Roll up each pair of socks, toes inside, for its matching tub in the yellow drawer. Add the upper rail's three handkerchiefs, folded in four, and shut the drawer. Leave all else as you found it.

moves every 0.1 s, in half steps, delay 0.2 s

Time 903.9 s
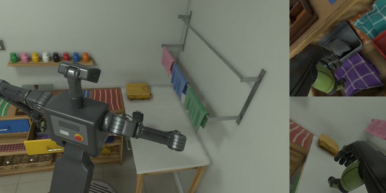C537 R504765532497582557496443582039t515520624i521574625m504574625r487575621l473576609e561710438 L334809535505596474519473405028t515475624i521432625m504431625r487431622l473429609e303692502

L508480487491500499500
L507482487493500498500
L505486490496500499500
L504490492496500499500
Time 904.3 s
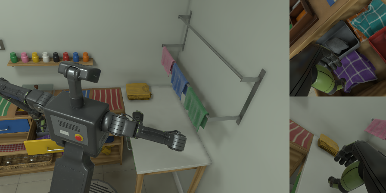C537 R504765532497582557496443582039t515520624i521574625m504574625r487575621l473576609e561710438 L336805532506595468518468407028t515475624i521432625m504431625r487431622l473429609e303688502

hold
hold
hold
L502502508503500501500
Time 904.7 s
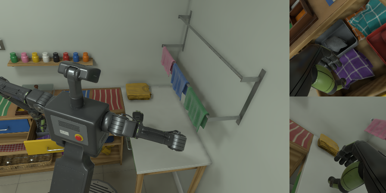C537 R504765532497582557496443582039t515520624i521574625m504574625r487575621l473576609e561710438 L336803531507594466518465408028t515475624i521432625m504431625r487431622l473429609e303686501

L502508514505500503500
L503516522507500502500
L502522527509500501500
L503526529511500501500
